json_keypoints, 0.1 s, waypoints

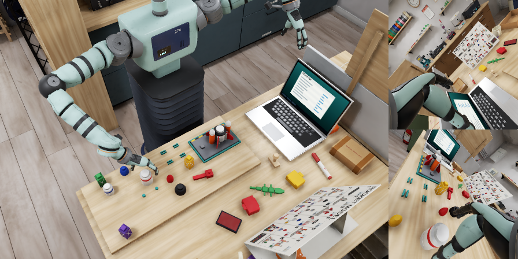R 428 -367 113, 2 2 -100, 67 74 3, 81, tips 12 -10 103, 18 89 104, 3 90 105. L 438 338 440, 0 0 -100, -100 0 0, 81, tips 13 10 103, 18 -89 104, 3 -90 105. Base. Camera 1097 -550 1254, -51 32 -80, 56 83 -2
{"right": {"points": [426.0, -369.5, 232.6, 394.5, -404.0, 111.1, 461.9, -329.4, 114.1], "thumb": [12.3, -10.4, 103.2], "index": [17.7, 89.1, 104.2], "middle": [3.2, 89.8, 105.1]}, "left": {"points": [437.9, 338.3, 560.2, 387.2, 338.4, 440.3, 487.8, 338.5, 440.0], "thumb": [12.7, 10.3, 103.3], "index": [17.8, -89.0, 104.3], "middle": [3.4, -89.5, 105.2]}, "base": [0.0, 0.0, 0.000]}

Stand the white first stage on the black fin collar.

{"right": {"points": [426.1, -369.4, 220.8, 398.9, -399.1, 99.6, 457.6, -334.0, 102.2], "thumb": [12.3, 3.2, 104.2], "index": [17.7, 77.5, 105.3], "middle": [3.2, 80.8, 105.1]}, "left": {"points": [437.6, 339.0, 560.1, 387.1, 339.0, 440.1, 487.7, 339.1, 440.0]}, "base": [0.2, 0.6, -0.001]}
